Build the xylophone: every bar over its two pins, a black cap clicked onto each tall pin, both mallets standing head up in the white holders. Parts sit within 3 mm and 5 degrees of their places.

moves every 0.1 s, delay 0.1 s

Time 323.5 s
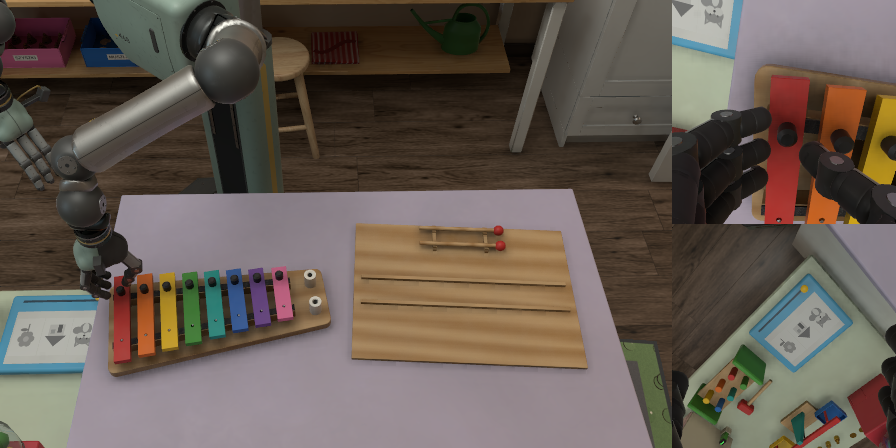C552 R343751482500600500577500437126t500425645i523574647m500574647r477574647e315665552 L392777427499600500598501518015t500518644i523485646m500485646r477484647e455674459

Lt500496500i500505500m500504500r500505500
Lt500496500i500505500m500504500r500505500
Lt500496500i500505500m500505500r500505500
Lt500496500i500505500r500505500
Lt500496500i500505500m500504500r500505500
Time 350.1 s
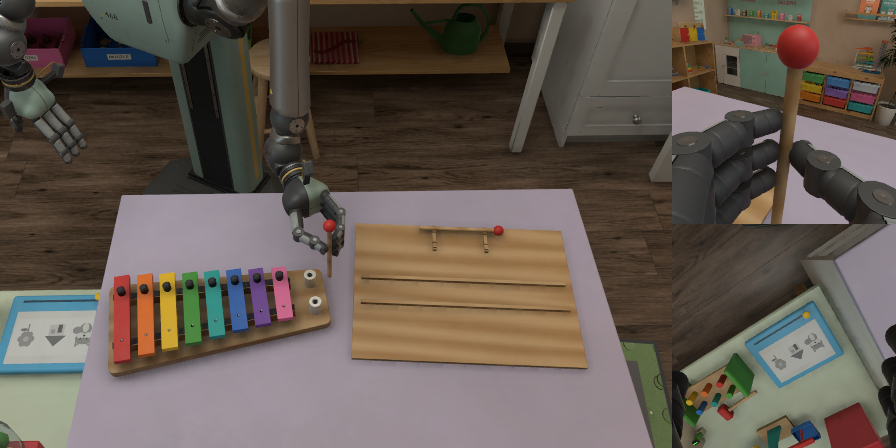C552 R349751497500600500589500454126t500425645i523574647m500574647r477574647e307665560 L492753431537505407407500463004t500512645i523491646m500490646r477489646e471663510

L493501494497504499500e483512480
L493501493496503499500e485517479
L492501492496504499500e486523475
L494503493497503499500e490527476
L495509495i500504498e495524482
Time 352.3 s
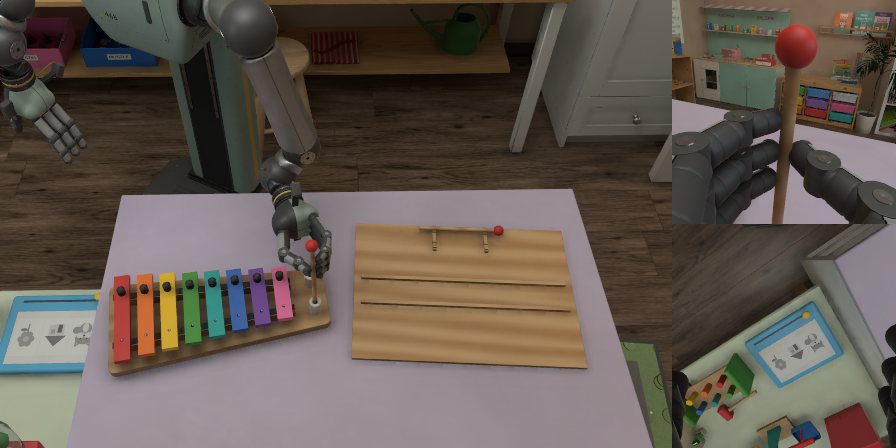C552 R349751497500600500589500454126t500425645i523574647m500574647r477574647e307665560 L486761426532500405405500468004t500512645i523490646m500490646r477489646e460679493

L500504502e500510495
L500505502
L500505502
L500504502
L500504502
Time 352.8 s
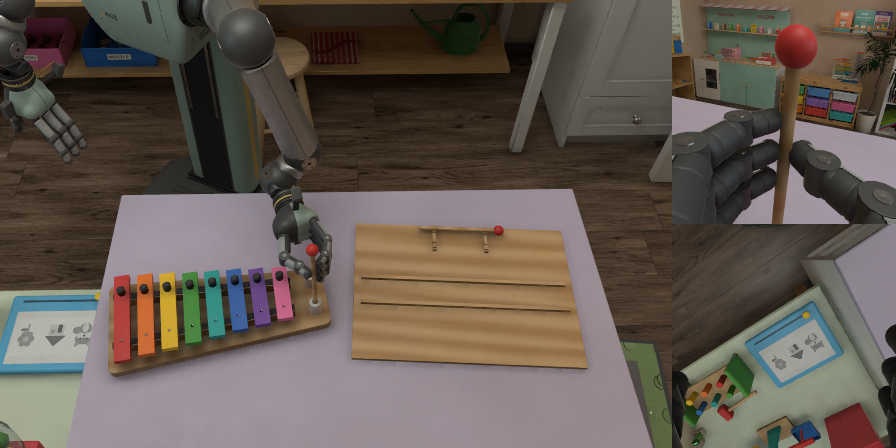C552 R349751497500600500589500454126t500425645i523574647m500574647r477574647e307665560 L486764426532500405405500468004t500512645i523490646m500490646r477489646e458683491

L500504502
L500504502500500501500
L500504502
L501505502
L500505501
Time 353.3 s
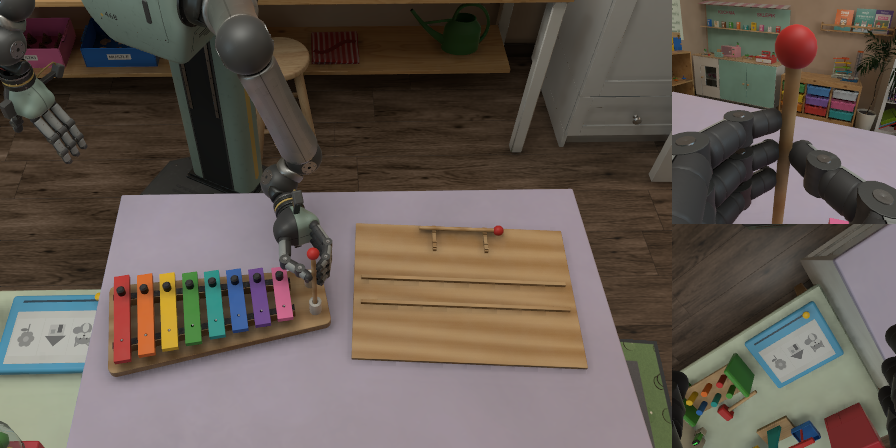C552 R349751497500600500589500454126t500425645i523574647m500574647r477574647e307665560 L487767426532500405405499468004t500512645i523490646m500490646r477489646e457686490

L500504501
L500504502500500501500
L500504502t500491497i500504499m500509496r500505498
L500503502
hold
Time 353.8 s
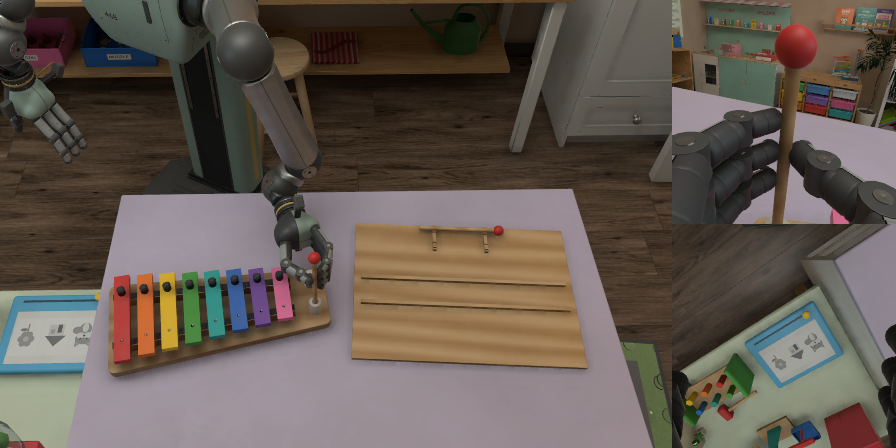C552 R349751497500600500589500454126t500425645i523574647m500574647r477574647e307665560 L487770426532500405405498468004t500512645i523490646m500490646r477490646e458689489

hold
Lt500493497i500503499m500506497r500503498
Lt500498499i500501499m500502499r500501499
Lt500501500i500499500m500499500r500499500
hold
Lt500501500i500499500m500499500r500499500
Lt500501500i500498500m500499500r500499500
Lt500503500i500496500m500497500r500496500
Lt500507499i500493500m500493500r500493500
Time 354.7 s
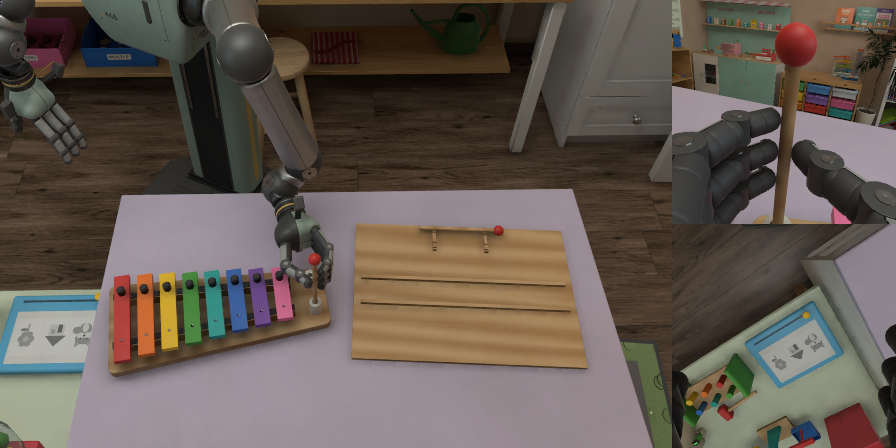C552 R349751497500600500589500454126t500425645i523574647m500574647r477574647e307665560 L487770426532500405405498468009t500515646i523487646m500488646r477487646e458689489

Lt500507499i500493500m500492500r500493500
hold
Li500497500
hold
hold
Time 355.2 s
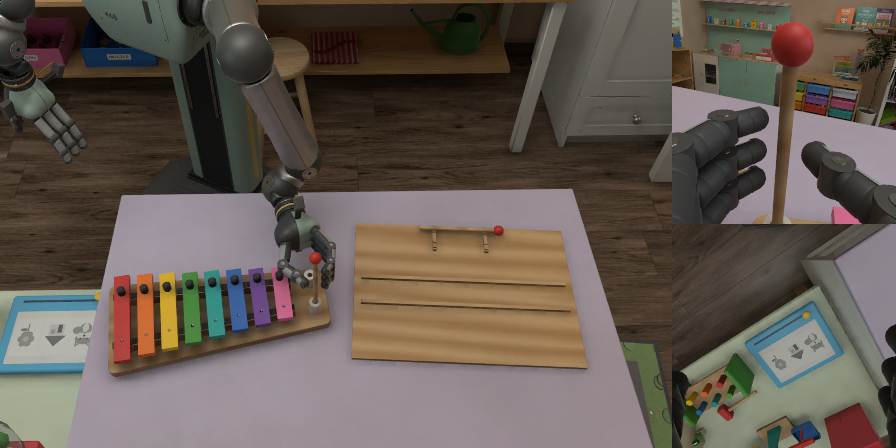C552 R349751497500600500589500454126t500425645i523574647m500574647r477574647e307665560 L487770426532500405405498468024t500522645i523480646m500480646r477481646e458689489

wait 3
L499499502
L498499506e505486507
L497499510e506478511
L497496513e509479512
L496496520501499500500e511484511
L494495529e509488509
